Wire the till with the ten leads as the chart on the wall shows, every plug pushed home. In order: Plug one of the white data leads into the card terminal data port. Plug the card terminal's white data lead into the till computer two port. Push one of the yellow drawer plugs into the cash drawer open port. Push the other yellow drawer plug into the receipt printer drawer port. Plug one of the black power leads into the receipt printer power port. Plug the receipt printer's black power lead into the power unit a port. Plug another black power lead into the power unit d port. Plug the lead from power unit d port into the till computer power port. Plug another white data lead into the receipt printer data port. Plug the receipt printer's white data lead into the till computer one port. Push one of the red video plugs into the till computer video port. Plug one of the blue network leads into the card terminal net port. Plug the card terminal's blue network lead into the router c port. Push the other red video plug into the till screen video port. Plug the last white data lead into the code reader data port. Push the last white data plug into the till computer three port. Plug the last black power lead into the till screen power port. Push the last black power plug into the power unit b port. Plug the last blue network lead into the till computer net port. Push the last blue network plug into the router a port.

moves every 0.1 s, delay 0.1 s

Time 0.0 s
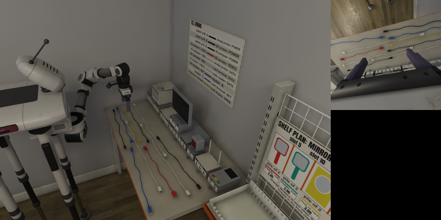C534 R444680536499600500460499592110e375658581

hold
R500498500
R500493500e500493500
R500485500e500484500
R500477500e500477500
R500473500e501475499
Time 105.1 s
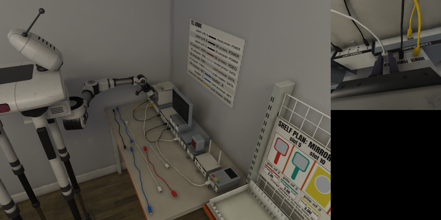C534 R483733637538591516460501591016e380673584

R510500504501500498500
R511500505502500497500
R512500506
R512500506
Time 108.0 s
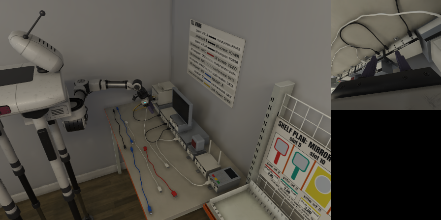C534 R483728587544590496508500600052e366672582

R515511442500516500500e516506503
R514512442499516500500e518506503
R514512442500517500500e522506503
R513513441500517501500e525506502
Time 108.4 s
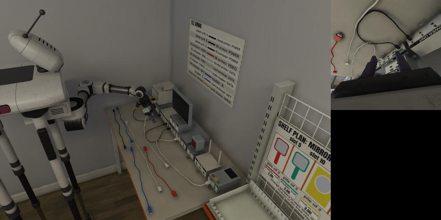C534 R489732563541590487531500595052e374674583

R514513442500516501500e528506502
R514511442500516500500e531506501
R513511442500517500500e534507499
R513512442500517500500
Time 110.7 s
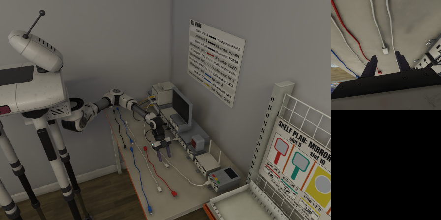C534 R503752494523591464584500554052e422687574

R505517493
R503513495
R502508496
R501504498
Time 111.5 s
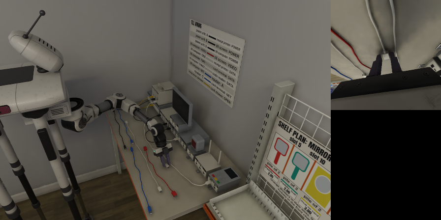C534 R505759490523590464584500554024e425691572

hold
hold
hold
hold
R500488504500497500500e498489503
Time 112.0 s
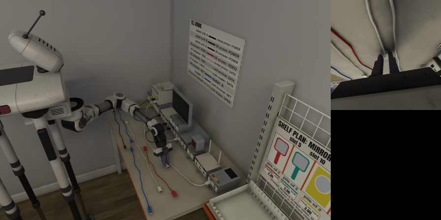C534 R505759490523591464584500554016e425691572

R501477509500493500500
R502471517500488500500
R501475522500484500500
R499482528500481500500
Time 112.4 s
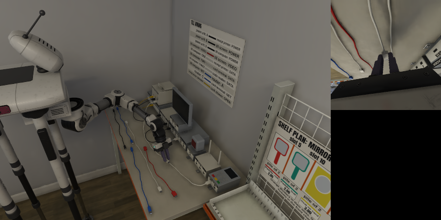C534 R506750496528591468575500566016e421685575

R496490532500480500500
R493496535500480500500e474494511
R492500536500480500500e474494510
R492501536500480500500
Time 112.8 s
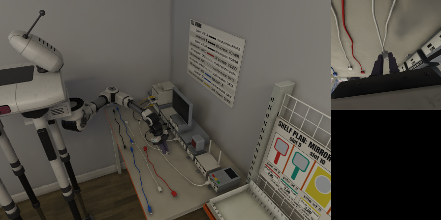C534 R504747510536590477554500584016e411682579

R492502536500481500500
R492501536500481500500
R492502537500481501500e479498505
R492501536500480501500e479498505
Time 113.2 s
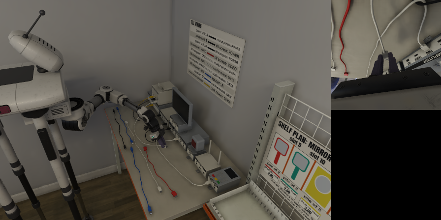C534 R501748524541590487529501596016e401682582

R492501536501480500500e480500504
R492501536500480500500e481501503
R493502536500481500500e484500502
R498504536500481500500e490501501
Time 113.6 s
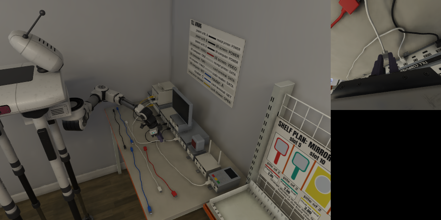C534 R498748539542591499502501600016e393682583

R504506535500481500500
R513508531500480500500
R520510524500481500500
R523510517501483500500
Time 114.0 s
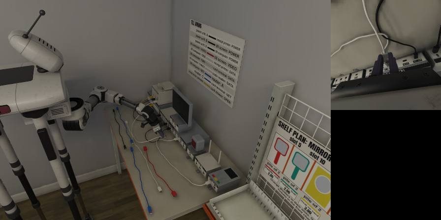C534 R502751551541591510475501597016e395685582

R522509513501485500500
R519506509500490500500e521504495
R515505507500495500500e513501497
R511503506e508501498
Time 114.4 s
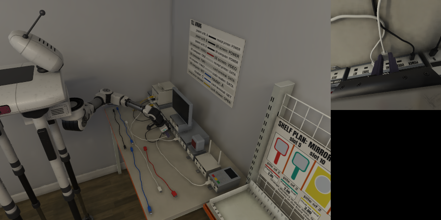C534 R510754556539591516461500592016e403687580

R507502503e504501499
R504500501e503501499
Re501498500
hold
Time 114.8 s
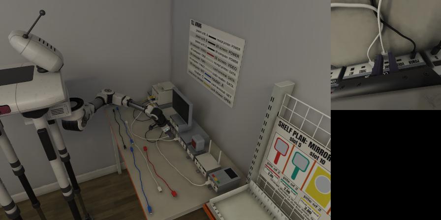C534 R512755557539591517461500592016e405687580

R500500500
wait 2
R504500499501499498500
R508501497501499497500
R510501498501499497500
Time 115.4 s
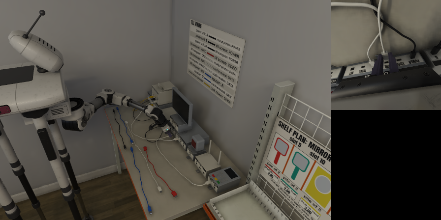C534 R513755556540590517460500592016e406688580

R509500502
R507500504
R506500503
R506500502
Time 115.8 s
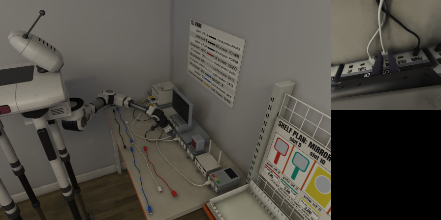C534 R516755557542589518459500591016e408689579

R506500503
R508500504
R510500505501500498500
R511500505
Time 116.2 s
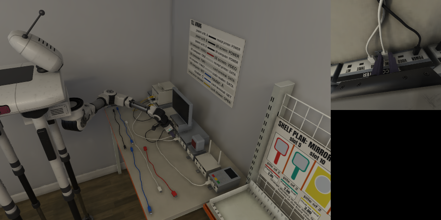C534 R518755557540590518459500591016e409689579

R513500506502500496500
hold
hold
R505500502
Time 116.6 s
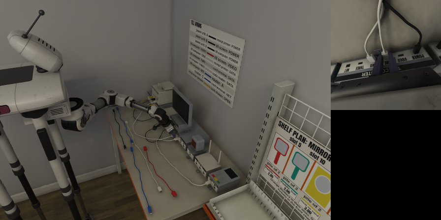C534 R519755558540590518459500591016e410689578

R501500501501500497510
R501500500
Re498498501
hold
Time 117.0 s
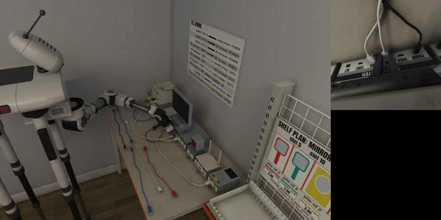C534 R519755558542589519460500591016e409689579

hold
hold
R499500500500500499500
hold
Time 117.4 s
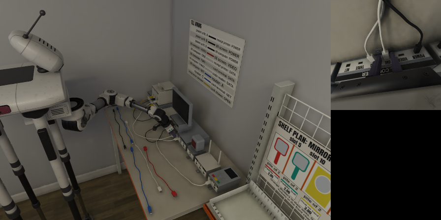C534 R519755558543588519459500591026e409689579

hold
hold
R495489497
R489479493500498500500
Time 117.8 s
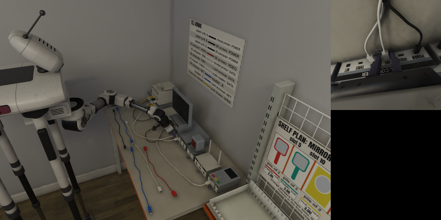C534 R518754557543588519459500591026e408688579

R485477489500492500500
R484482486500485501500
R484487484500481501500e507492499
R483488484500480501500
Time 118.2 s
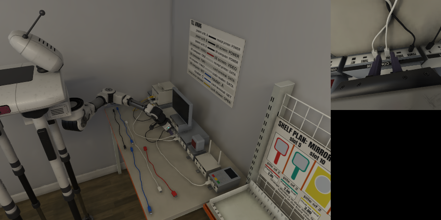C534 R512746552539588526444500583026e408685579

R481491484499481501500
R479494484499481501526
R478498484499480501500
R478500484500480501500e509502497
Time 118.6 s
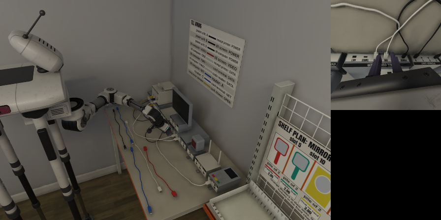C534 R503743546530589534424500565026e411685578

R477501484500481501500e510502496
R476502484500481501500
R476503484499480500500
R477503484499480500500e509502496
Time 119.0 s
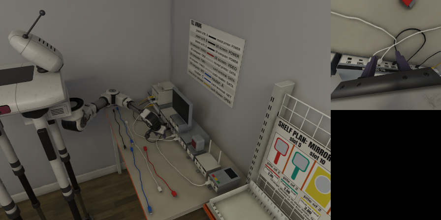C534 R494744539519589541409500542052e415688577

R477502484499481501500e511489497
R477502484499481501500e512483497
R477503484499480500500e512485496
R477504484499480500500e511487496
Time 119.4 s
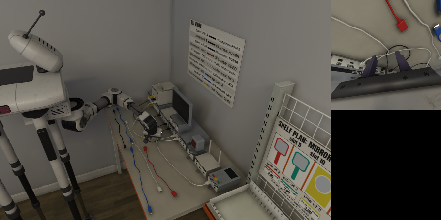C534 R484745533507590543401501516052e419683576

R477506483499481500500e511490495
R478507484499481501500e511491495
R480509485499482501500e511490495
R482510487499483500500e509489496
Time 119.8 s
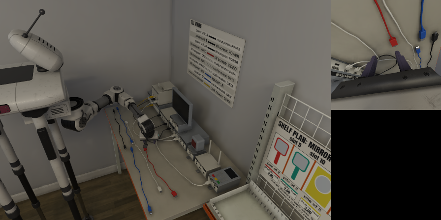C534 R476747527496590543401500490052e423679574

R486508490499487500500e507488497
R490506493499491500500e505494497
R495503497500495500500e503496498
hold
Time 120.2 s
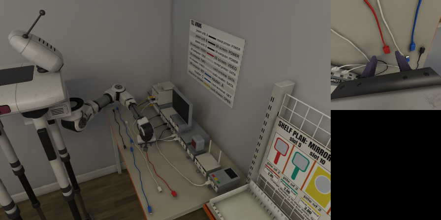C534 R471750524490591541403500476052e426676573

hold
hold
hold
R499507504500499500476
R498513508
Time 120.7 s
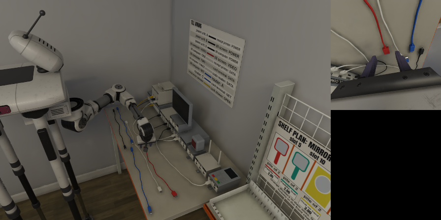C534 R471751524490591541403500475052e425676573

R497516510499499500500
R497515509499499500500
R498513507
R499511505
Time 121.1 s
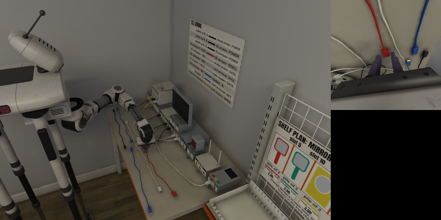C534 R470757528489591540404500474028e422679574

R499508504
R499505503
hold
R500501500
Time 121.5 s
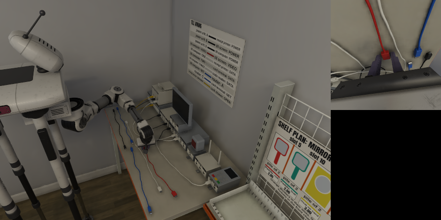C534 R470759529489591540404500474028e422680575

R500501500500500500472
hold
hold
hold
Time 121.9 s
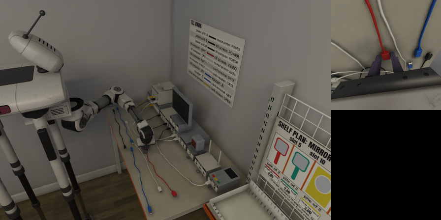C534 R470760529489591540404500474021e422680575

hold
hold
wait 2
R502489502500503500500e500489500
R504479504501507500500
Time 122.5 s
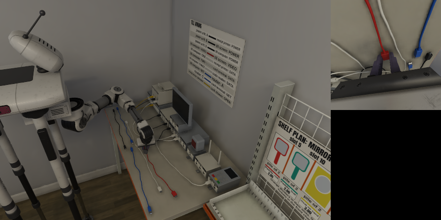C534 R470758529489591540403500475020e422679575

R507474507501512500500
R509478510500516500500
R512482515500519500500
R513487518500520500500
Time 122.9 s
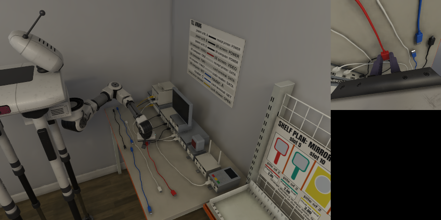C534 R473749533498591542400500495020e418671576

R514493521500520500500e484484505
R514498522500519500500
R514500523500519500500
R514501523500519500500
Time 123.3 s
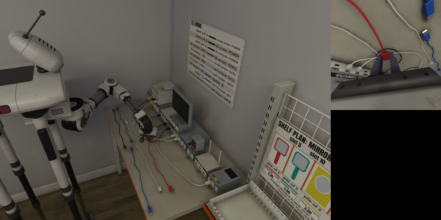C534 R479747542509591541403500522020e411666578

R513501523500520499500
R513501522500520499500e480493505
R514501522500520500500e484492503
R515502521500519500500e485494503
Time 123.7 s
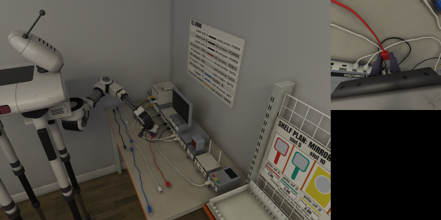C534 R485748551520591537412500548020e404664580

R516503520500519500500e486498503
R517503520500520499500e488498502
R518504518500520499500e493500501
R519505516500520500500
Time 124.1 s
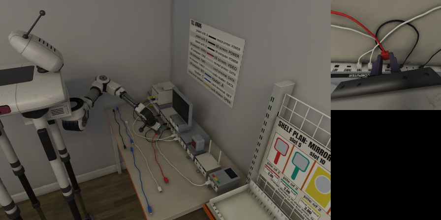C534 R492749559530591530429500570020e399663581

R521507512500519500500
R522508511500519500500
R522508508500519499500
R522508508500518499500
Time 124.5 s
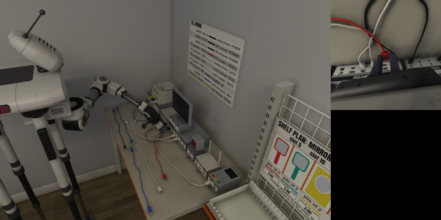C534 R500752563537591521450501587020e399666582

R519507507500512500500e510503498
R516505506500506500500
R511502504
R507501503
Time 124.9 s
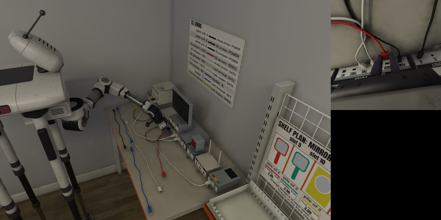C534 R507755565539591516460501592020e403667581

R503501502
hold
R500500500
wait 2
R504500499501501501500
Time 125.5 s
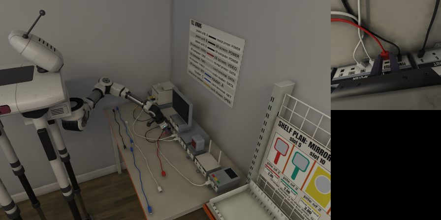C534 R508755566539591516460501592020e403668581

R507501499
R510501500
R510501502
R508500503
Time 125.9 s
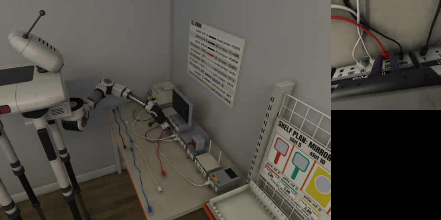C534 R511755566538591517461500592020e407668580

R506500503
R506499503
R506500503
R508500503500500499500
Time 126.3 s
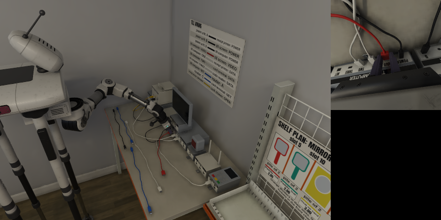C534 R513755567538591516461500592020e408669580

R510500504
R512500505501500497500
R513500506
hold
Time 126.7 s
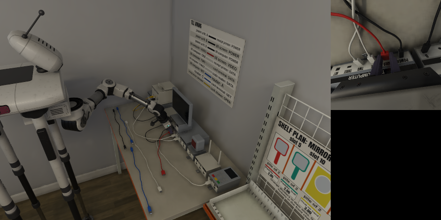C534 R515755567538591516461500592020e410670579

hold
R505500502e499496500
R502500500501500497510e496497501
R501499500e496497501
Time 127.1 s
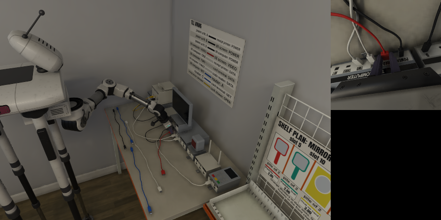C534 R515755567538591517461500592020e409669579

R501499500e497501501
Re500499500
hold
hold
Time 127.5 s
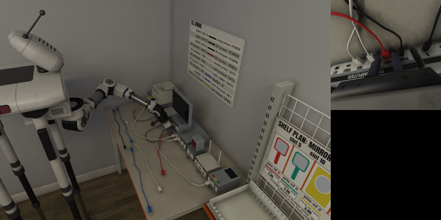C534 R515755567539590517461500592030e409669579

hold
hold
hold
R493489498500501500500
R486479496500503500500
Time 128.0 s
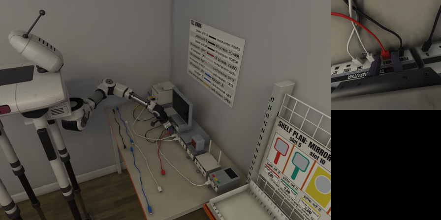C534 R515755567540590517461500592030e408668580

R480476497500509500500
R476481497500515500500
R474485497500519500500e465487505
R472488496500520500500e467487503
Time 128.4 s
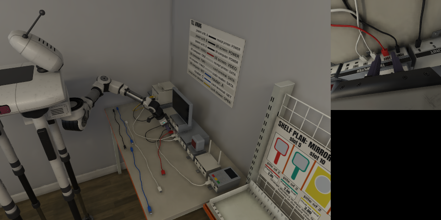C534 R506746566542590511475500597030e396662582

R471492495500520500500
R470495493500520500522
R470498492500521500500
R470500492500521501500
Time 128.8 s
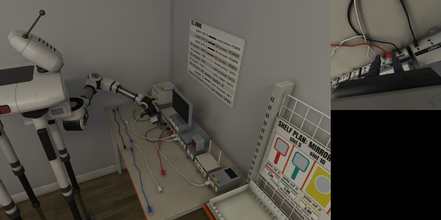C534 R494743564544590499503500600030e382660582

R470502491500520501500e470504500
R469502491500520500500e470505499
R469502491500520500500e471506498
R469502491500521500500e473506497
